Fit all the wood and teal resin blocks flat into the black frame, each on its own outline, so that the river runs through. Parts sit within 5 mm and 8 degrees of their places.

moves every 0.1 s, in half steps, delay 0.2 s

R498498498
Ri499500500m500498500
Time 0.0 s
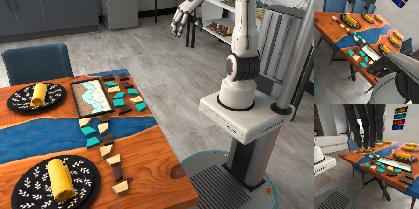C535 R547624604500600499416500447137t521485675i530648677m506649678r482650673l460647646e587540526

Ri497500500m500473498r500485502l500497502
Ri494500500m501437479r501441491l502469509
Ri493500499m502422446r502416458l509424494
Rm503443439r503428424l511413455
Rm502476456r501466433l506444432
Rr501494464l502483451
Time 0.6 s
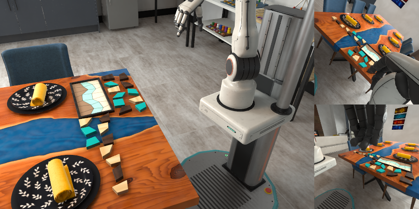C535 R547624604500600499415500447100t521484675i523644678m507567629r484563631l468571639e587540526

Rm500498491l501501480
Rm500500493r501500497l500502494
Rl501502495 B500495500
Rl500501496 B500483500
B500467499
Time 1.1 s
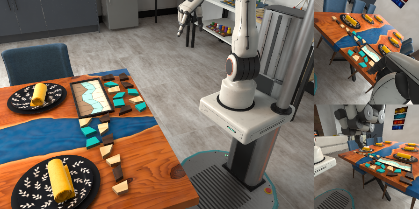C535 R546624604500600499416500446097t521484675i522643678m509562606r486557594l469555586e587540527

R497502503 B500454499
B500448499
Rr500501500 B500451499
Rl501500500 B500460499
B500473500
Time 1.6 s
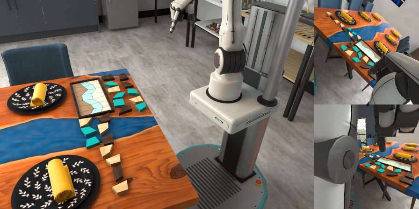C535 R534624625500600499415500447097t521484675i522643678m509562606r486557594l469555585e574540546

hold
hold
hold
hold
hold
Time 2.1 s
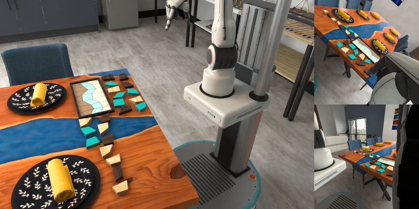C535 R531624629500600499415500447097t521484675i522643678m509562606r486557594l470556585e571540552

hold
hold
Ri499501500
R494502492500504500500t500506501i499496500
R486508489500508500500t500511501i500490500
R475516482502512500500t500514501i500488500
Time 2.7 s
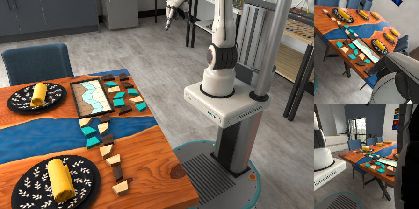C535 R531624630500600499415500447097t521484675i521644678m509562606r486557594l470556585e571540552

R463524473502516498500t500513500i500489500
R454530467500522498500t500512500i500488500
R449534464500528498500t500513500i500488500
R447536463502530498500t500513500i500489500
R445536461504532501500t500512500i500488495
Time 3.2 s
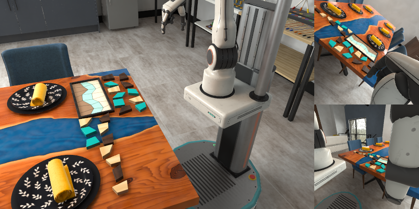C535 R520632623503600498407502464065t522506676i521622678m509562606r486557594l470556585e570538544

R445536461504534501500t500510499i500488489
R445536461504536501500t500509494i501488482
R445536461504536499500t500510486i502489484
R447534461504536499500t500509484i502490490
R447534463502536498500t500503491i502490496
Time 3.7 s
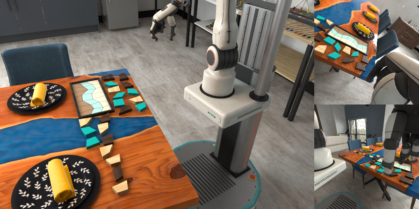C535 R507641614505600499400505492039t522523673i522604663m509562606r486557594l470556585e571536533

R445534463503538497500t501505491
R445536461503538497500t502510494i501495500
R445534461503534497500t502511495i500497500
R445536461503532497500t502509498
R447536463504530499500t500498501
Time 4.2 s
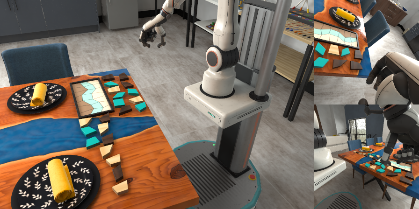C535 R493652604509600497404510526021t523535656i525592657m509562605r486557594l470556585e571535527

R447536463504528501500t500499499i501495498m500500498r500500499l500500499
R447534463502524500500i500499500m500500501r500500501l501500500
R447536463502522500500t500503498i500498499m500500501r500500501l501500500
R446534465500520500500t500504500i499502500r500500501l500500501
R448534466498518502500i500501500
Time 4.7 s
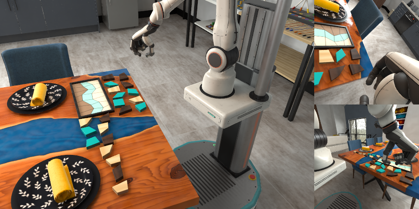C535 R477663594512599496416512552015t524539654i525590656m509561605r486557594l470556585e566536530

R446536465500518502500
R447538463500518500500l500500499
R445538463500518502500
R447538463500518502500
R449536464501518504500l501500500
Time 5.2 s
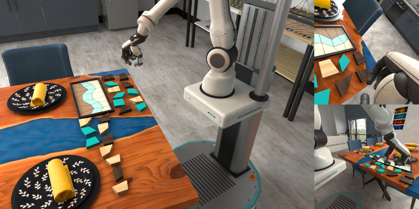C535 R463673585511599493426513566013t524542655i525591656m509562606r486557594l469556585e554538534

R450538468501522504500
R453538473501526504500
R452538477503528505500
R451536479503530505500
R454534469503528505500
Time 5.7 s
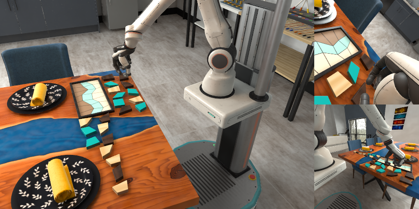C535 R450683577508599491439512579013t524542655i525591656m509562606r486557594l470556585e538544535

R455528455501522504500
R466520460502516502500
R480512479502510500500
R494506492500506500500
hold
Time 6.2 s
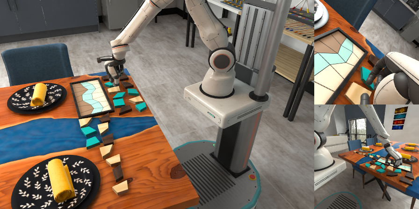C535 R439691568504600492457509590013t524542655i525591656m509562606r486557594l470556585e526550532

hold
hold
hold
hold
R502496500
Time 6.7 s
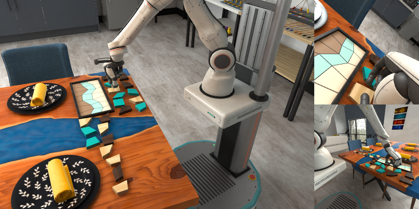C535 R438691568504600492458509590013t524542655i525591656m509562606r486557594l470556585e525551532

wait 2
R502498498
hold
R502500498
R503504497
R505508495
R505508495
R505508497
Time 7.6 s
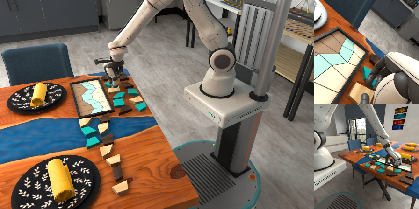C535 R439692567504600492458509590013t524542655i525591656m509562606r486557594l470556585e525551532

R503508497
R503508495
R503506497
hold
R502502500
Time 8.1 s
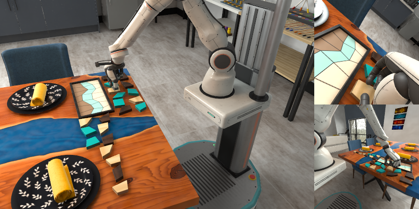C535 R439695566504600492458509590013t524542655i525591656m509562606r486557594l470556585e524551531

R502504500
R502504500
R502502500
R502502498
R502504498
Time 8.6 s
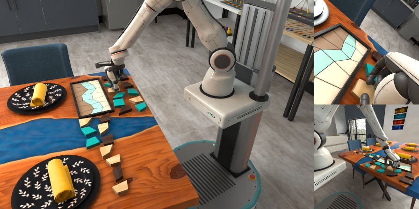C535 R439696566504600492458509590013t524542655i525591656m509562606r486557594l470556585e523552532

hold
R502502500
R502502500
R502504500
R502504498
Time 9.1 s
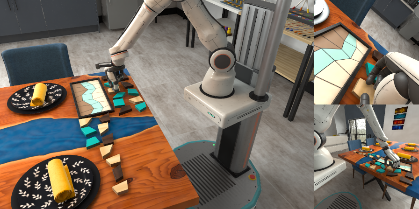C535 R439697566504600492458509590013t524542655i525591656m509562606r486557594l470556585e523552532

R502498498
Ri499501501
hold
hold
hold
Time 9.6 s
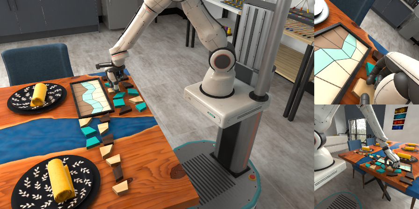C535 R439697566504600492458509590013t524543655i525591656m509562606r486557594l470556585e523552532

hold
R504496499507500504500t500496500i499505501
R504492499515500507500t499490501i498512501
R502492498511500507500t499489501i498512501
R500498498i499506500
R502508500t500497500
R502514500
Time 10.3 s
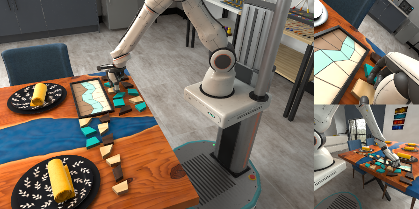C535 R439696567500600499458501591028t523533655i523602657m509562606r486557594l470556585e523552530

R500510500
hold
hold
hold
Rt501509499i501495499
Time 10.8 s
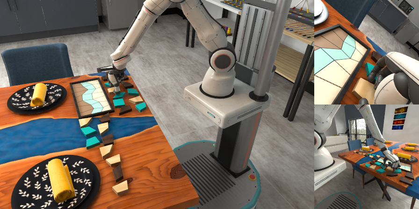C535 R439698567501600499458501591029t523531655i523602657m509562606r486557594l470556585e522553530

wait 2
Rt500503499i500498499m500500499r500500499
Rt500506498i500495498m500500497r500500497l500500497
Rt501509497i501492497m500499495r500500496l501500496
R502496500m500500495r500500496
R502492500m500500495r500500496l501501496
R502482500m500500495r500500496
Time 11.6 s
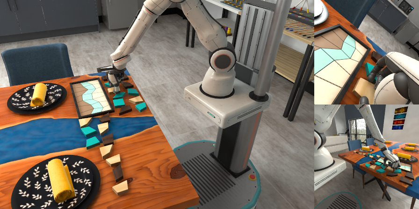C535 R439698567501600499458501591025t524535655i523601657m509561602r486557591l470556582e522553530

R502472498m500500496r500500496l501501497
R502466498500496500500m500500496r500501496l500501497
R500468498502486502500m500500496r500501496l500501497
R494472499502472502500m500500496r500501496l500501497
R491482496500454500500t500509497m501501496r499501496l500501497
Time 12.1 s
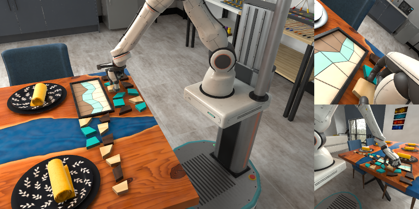C535 R439692567500600499456501590025t524535655i523601657m509562595r486557585l470557576e527549530

R489488495500440498500
R487492495500432498500m500502498r499502498l500501498
R485494493500430500500
R483496492498434502500
R485496495498438502500m500501499r500502499
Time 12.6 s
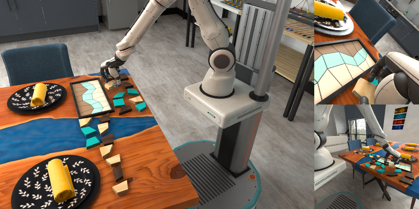C535 R436689565502600500418501557026t524535655i523601657m509563590r486559580l469559573e532547534

R483494494497440503500
R483494492497436505500
R481494494499430506500
R481496492501426506500
R481498492501422504500
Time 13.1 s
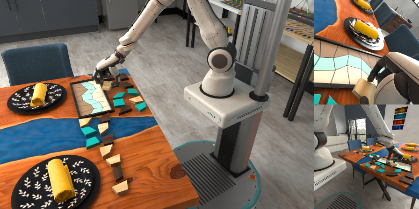C535 R432689563500600500400500499026t524535655i523601657m509564589r486561580l469559572e530550542

R483500492500420502500
R484500490500418500500
R484500490500418498500
R484500490501418496500
R484502490501418496500
